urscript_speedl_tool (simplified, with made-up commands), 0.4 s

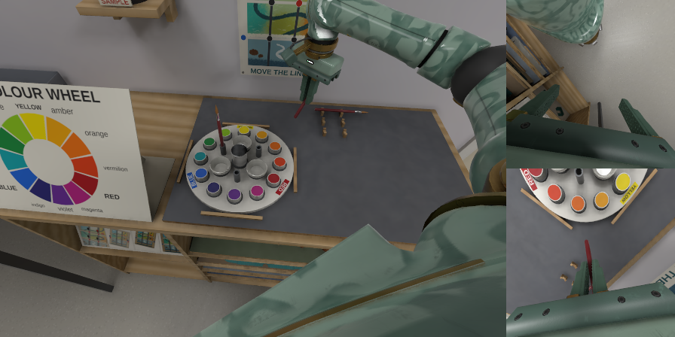R 141 390 500, -2 100 -1, -72 -1 70, 8. L -314 721 -79, -3 100 9, -77 4 -63, 110. Base. Head -30 55. Camera 1346, 0 82 57, 100 0 0

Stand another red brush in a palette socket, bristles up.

right: speedl(in_tool([0.124, 0.032, -0.029, -0.07, -0.59, -0.68]), a=5)
right: rq_move(255)
left: speedl(in_tool([0.000, 0.000, 0.000, 0.00, 0.00, 0.00]), a=5)
left: rq_move(0)
set_base([0.000, 0.000, 0.000])
set_head([0.00, 0.00])
